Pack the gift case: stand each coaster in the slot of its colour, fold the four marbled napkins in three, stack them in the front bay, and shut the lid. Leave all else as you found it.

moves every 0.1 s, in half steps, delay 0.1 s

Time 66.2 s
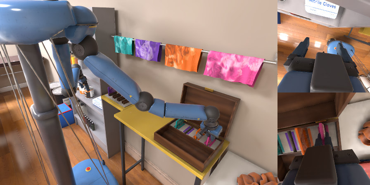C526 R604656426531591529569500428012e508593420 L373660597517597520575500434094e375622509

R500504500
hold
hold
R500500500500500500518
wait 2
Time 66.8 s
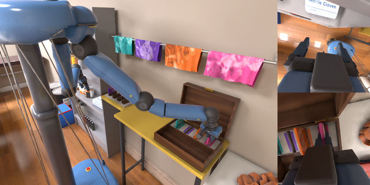C526 R604656426531591529569500428012e508593420 L373660597517597520575500434094e375622509

hold
hold
hold
hold
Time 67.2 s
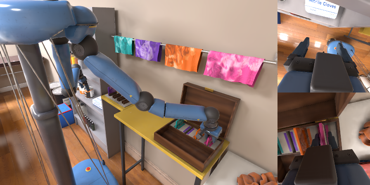C526 R604657426531591529569500428030e508592420 L373660597517597520575500434094e375622509

hold
hold
R500490500
R497482500
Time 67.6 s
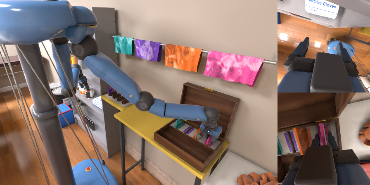C526 R604657426531591529569500428030e508592420 L373660597517597520575500434094e375622509

R497468500
R496456501500500500505
R488444505
R478438514501500502509
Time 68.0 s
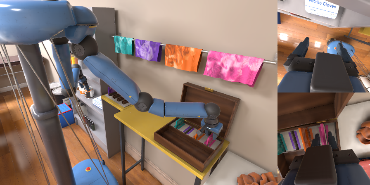C526 R604650426531591529569499428030e507594420 L373660597517597520575500434094e375622509

R465442527
R455454539500498500513
R442468552
R434480562
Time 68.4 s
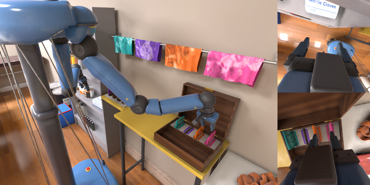C526 R597638431531591529569500428043e501600423 L373660597517597520575500434094e375622509

R430492569
R428498573
R428502573
R428502573
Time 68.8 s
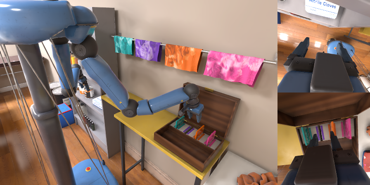C526 R582635446531591529569499428043e488609429 L373660597517597520575500434094e375622509

R428502573
R428500573
R428500570
R430500571
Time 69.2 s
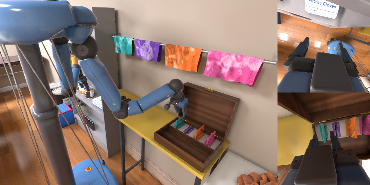C526 R566635462531591529569499428043e476615434 L373660597517597520575500434094e375622509

R430500571
R430500571
R430500571
R428500573
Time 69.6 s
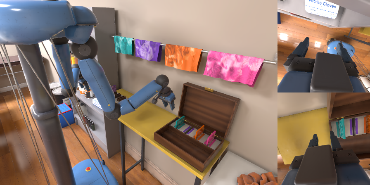C526 R550635477531591529569499428043e465619438 L373660597517597520575500434094e375622509

R427500571
R430500571
R430500571
R430500571
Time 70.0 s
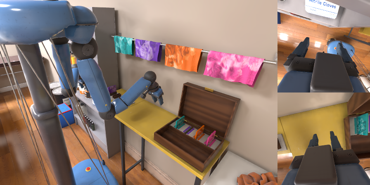C526 R534635493531591529569499428043e457620439 L373660597517597520575500434094e375622509

R428500570
R430498571
R428500573
R428500573
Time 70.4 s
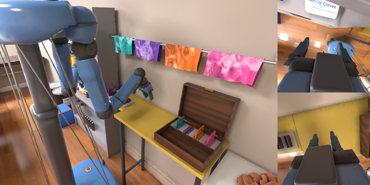C526 R518635509531591529569499428043e452621441 L373660597517597520575500434094e375622509

R430500571
R430498571
R428500570
R428500570
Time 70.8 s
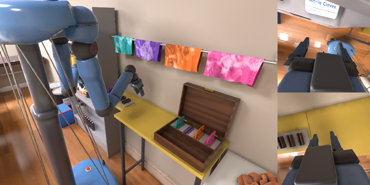C526 R502635525531591529569499428043e451620447 L373660597517597520575500434094e375622509

R430500571
R430498571
R428500573
R427500571
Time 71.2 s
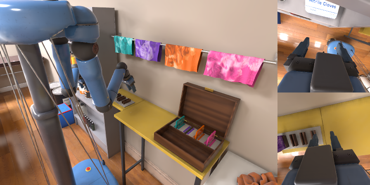C526 R487635541531591529569499428043e449618456 L373660597517597520575500434094e375622509

R428498570
R430498571
R430500571
R428500570
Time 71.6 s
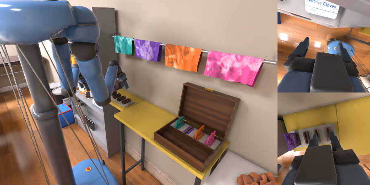C526 R471635557531591529569500428043e445614467 L373660597517597520575500434094e375622509

R428498570
R430498571
R431504567
R439508561
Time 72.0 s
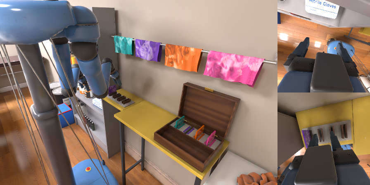C526 R455635573531591529569500428043e439607480 L373660597517597520575500434094e375622509

R462506538
R486502512
hold
hold
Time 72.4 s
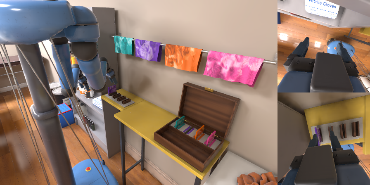C526 R446636582531591529569499428043e436601487 L372661598517597520575500434094e375622509

hold
hold
R497502503497500503500
R494504505494502505500
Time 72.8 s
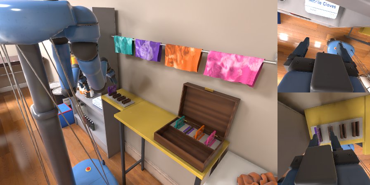C526 R446636581530591529570500428043e436602487 L373660597517597520575500434094e375622509

R489508512492502509500
R485512513489500512500
R482518516489500512500
R480528520489500512500
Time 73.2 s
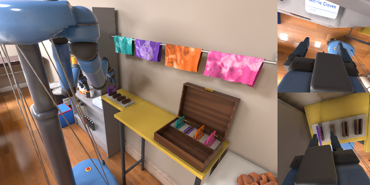C526 R443638584525594524569500428043e436598492 L373660597517597520575500434094e375622509

R482536516492500509500
R486540512495500504500
R492544507
R497544503
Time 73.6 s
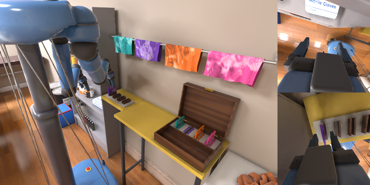C526 R440646587519597517569500427043e436592497 L373660597517597520575500434094e375622509

R499540498
R500532500
R500522500
R500510500500500500460
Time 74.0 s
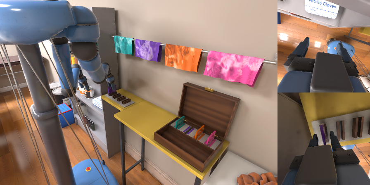C526 R439655588519597517569499428043e435591498 L373660597517597520575500434094e375622509

R500504500500500500460
R500500500501500502460
hold
R502500499500500500464
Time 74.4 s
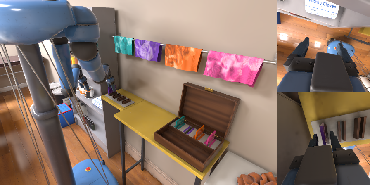C526 R439657588519597518569500427036e435591498 L373660597517597520575500434094e375622509

R500500500
hold
hold
hold
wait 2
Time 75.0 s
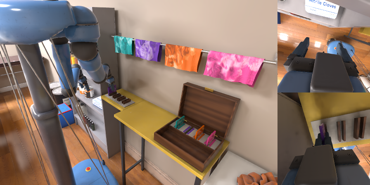C526 R439657588519597517569500427012e435591498 L373660597517597520575500434094e375622509

R500494500
R500486500
R500476500
R503468497
R508456493
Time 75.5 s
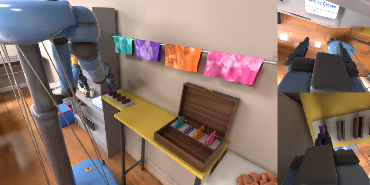C526 R439654588519597518569500428012e435591498 L373660597517597520575500434094e375622509

R514448488
R524450479
R536458469
R547468457
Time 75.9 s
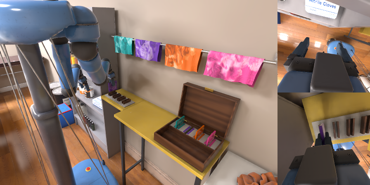C526 R442644585518597518569500428012e437594495 L373660597517597520575500434094e375622509

R558476448
R564486437
R567492431
R569496430
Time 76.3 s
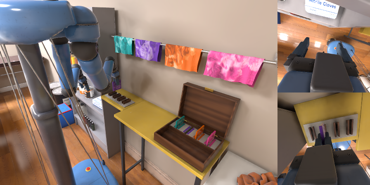C526 R455638574518597518569500428012e442603486 L373660597517597520575500434094e375622509

R570496431
R572496430
R570496429
R569498430
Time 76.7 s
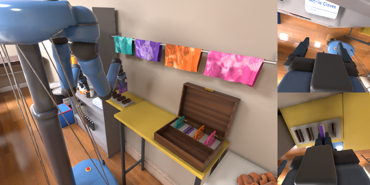C526 R470637558518597518569500428012e448610474 L373660597517597520575500434094e375622509

R567498431
R569496430
R569496430
R569496430
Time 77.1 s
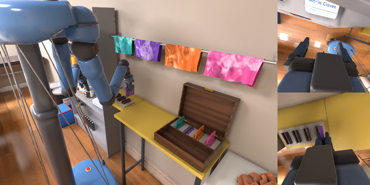C526 R485637543518597518569500428012e452615464 L373660597517597520575500434094e375622509

R570496431
R570496431
R569496430
R569494430
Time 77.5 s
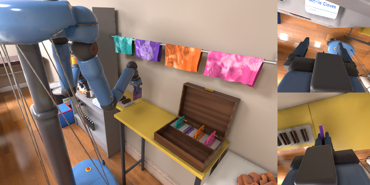C526 R501636527518597518569500428012e456617455 L373660597517597520575500434094e375622509

R568494428
R569494430
R569492433
R567490431
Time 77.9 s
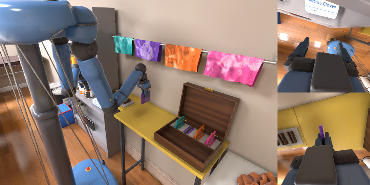C526 R516635512518597518569500428012e459618450 L373660597517597520575500434094e375622509

R569488430
R569488430
R569486430
R569486430
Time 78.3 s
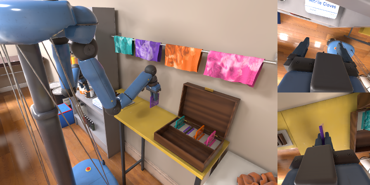C526 R532633496518597518569500428012e465617446 L373660597517597520575500434094e375622509

R567486431
R567488431
R567488431
R567490431
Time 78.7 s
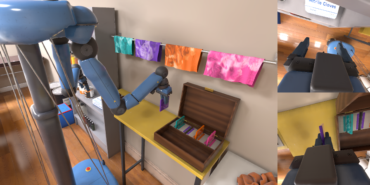C526 R547630481518597518569500428012e474615443 L373660597517597520575500434094e375622509

R569492430
R569494430
R567498431
R563504438
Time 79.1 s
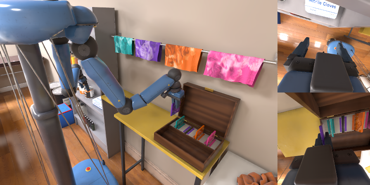C526 R562629465518597518569500428012e484611439 L373660597517597520575500434094e375622509

R554510446
R544518456
R536528469
R527536479
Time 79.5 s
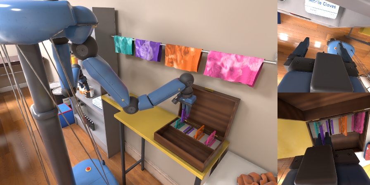C526 R575631453518597518569500428012e491607435 L373660597517597520575500434094e375622509

R518538487
R510534494
R507528496
R504520499
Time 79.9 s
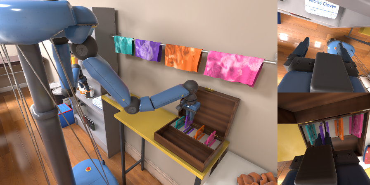C526 R579640450518597518569500428012e492606434 L373660597517597520575500434094e375622509

R502512499
hold
R500500500
hold
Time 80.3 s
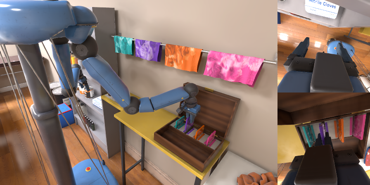C526 R580643449519597518569500427012e492607433 L373660597517597520575500434094e375622509

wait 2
R501502502
R503508503
R501510502
R500510500
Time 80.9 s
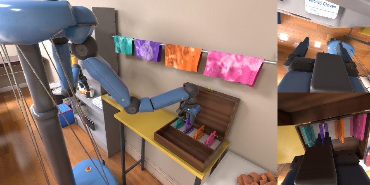C526 R580644450519597518569500427012e492607434 L373660597517597520575500434094e375622509

R500510500
R500510500
R501508502
R500508500
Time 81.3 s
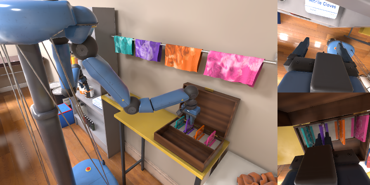C526 R581647450519597518569500427012e492607434 L373660597517597520575500434094e375622509

R500510500
R500510500
R500510500
R500510500
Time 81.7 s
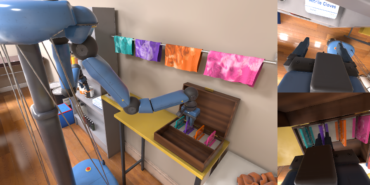C526 R581649450519597518569500427012e492607434 L373660597517597520575500434094e375622509

R499510498
R499508498
R500510500
R498510501
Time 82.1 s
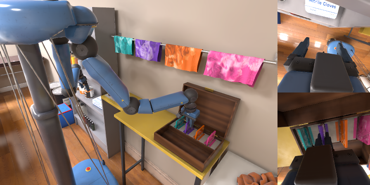C526 R581651450519597518569500427012e491607433 L373660597517597520575500434094e375622509

R498510501
R500510500
R499510498
R499508498
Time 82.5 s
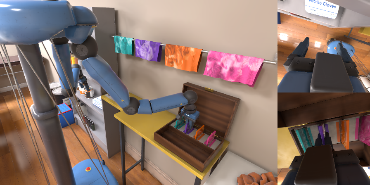C526 R581654450519597518569500427012e491607434 L373660597517597520575500434094e375622509

R500510500
R500510500
R500506500
hold
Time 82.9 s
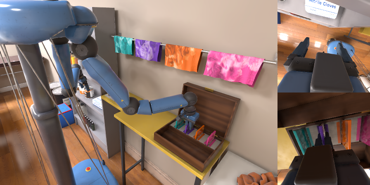C526 R581656450519597518569500427012e491608433 L373660597517597520575500434094e375622509

hold
R500500500500500500518
hold
R500498500
hold
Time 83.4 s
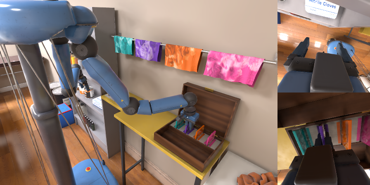C526 R581657450519597518569500428020e491608433 L373660597517597520575500434094e375622509

hold
hold
hold
hold
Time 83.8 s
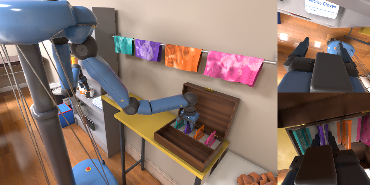C526 R581656450519597518569500428030e491608433 L373660597517597520575500434094e375622509

hold
R500492500e499494498 L500490500e500492500
R500476500e499478498 L500476500e500476500
R500462500e499464498 L500462500e500462500
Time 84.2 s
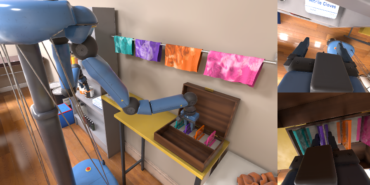C526 R581656450519597518569500428030e491607433 L373660597517597520575500434094e375622509

R497458500e499460498 L499458498e500458500
R497464500e499462498 L499464498e502460499
R500478500e500476500 L500478500e500474500
hold
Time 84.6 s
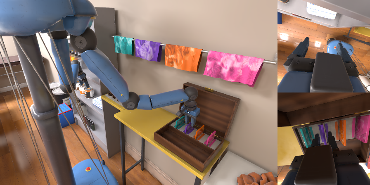C526 R581647450519597518569500427030e490599433 L373651597517597520575500434094e375613509

L500500500
hold
hold
hold
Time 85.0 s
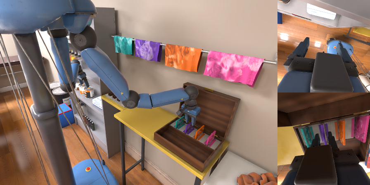C526 R581647450519597518569500428030e491598433 L373650597517597520575500434094e375612509

R496492498502498499500 L503498497
R496486498 L507496496498500501493
R493478498503500497500 L510492494495500504500
R489470499503500495500 L516490491494500505485
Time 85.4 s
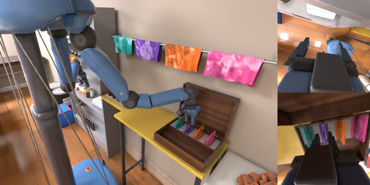C526 R580645450519596518570500428030e490598433 L373650597516597519576500434094e375612509

R481464503503496492500 L524490485494498505500
R474462509503492492503 L530490480494496505492
R466462519499488490500 L536488474491492505500
R458466528498484489500 L540488470491490505494
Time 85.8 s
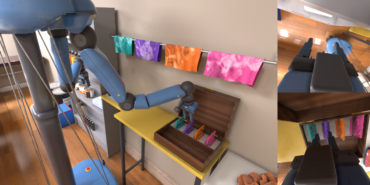C526 R576638451524595521571498430030e485601433 L378648594512598515577501436071e374612508

R452476536495480485500 L543490468493486504500
R447484543493476485500 L545492466494484502494
R444490551491474487500 L547494465494482502500
R442494552490472485504 L548494464494482502493
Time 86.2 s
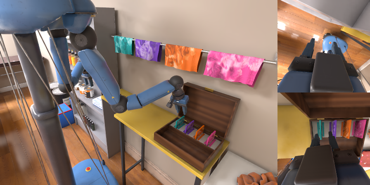C526 R566632458530593522580487442033e474606435 L388646587507599510583500444059e373612505

R441496554488472484500 L548494461496482501500
R444496554490472485500 L548494461496480501495
R444496554490472485500 L548494464496480501500
R445496553490474485503 L546494468494480500496
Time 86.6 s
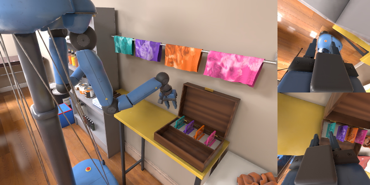C526 R553631470537591521588473461037e462610436 L399645578504600508590500457047e370611503

R447496549490474488500 L542494472496478498500
R451496545490474488500 L539492477497476497500
R459496541492478488500 L535492483496474495500
R463496537494480490500 L532492491498472494500
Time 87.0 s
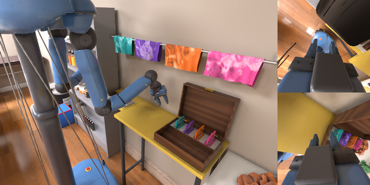C526 R542630481542588521590461482040e452611435 L408643572503600506596499473043e368611504

R468498533492480491500 L528492499501472492500
R471496530493482492500 L525492505501470489497
R474496528495482494500 L521492509501468489500
R475496527495482494500 L519492510501468489500
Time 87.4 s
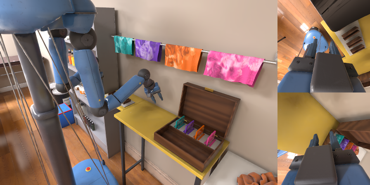C526 R534629489545586523589454498040e448612434 L415641571507600506600493495043e368612506

R475496527493484492500 L519492510502468487500
R475498527493484492500 L519490510502468487500
R475498527495482494500 L519490510501468489500
R475496527495482494500 L521492509502468490500
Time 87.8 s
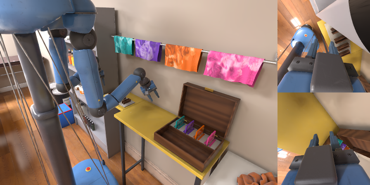C526 R529628495547585525585449512040e446612433 L419640573514598510597484519040e369612506

R475496527493484492500 L521492509502468490500
R475496527493484492500 L519490510501470489500
R475496527495482494500 L519490513502470487500
R475496527495482494500 L520492511502468487500
